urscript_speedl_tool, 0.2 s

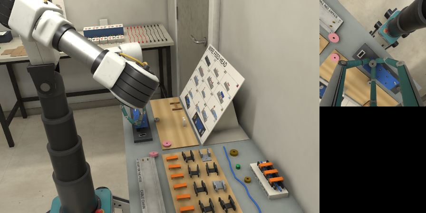R -127 655 1058, -1 100 0, -40 -1 92, 19, tips 0 -16 199, 14 8 199, -12 10 199. Camera 715, -3 49 87, 100 5 0

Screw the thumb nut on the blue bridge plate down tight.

speedl(in_tool([-0.002, 0.000, 0.000, 0.03, -0.03, 2.09]), a=5)
rq_move(250)
set_thumb([0.000, 0.000, 0.000])
set_index([0.000, 0.000, 0.000])
set_middle([0.000, 0.000, 0.000])
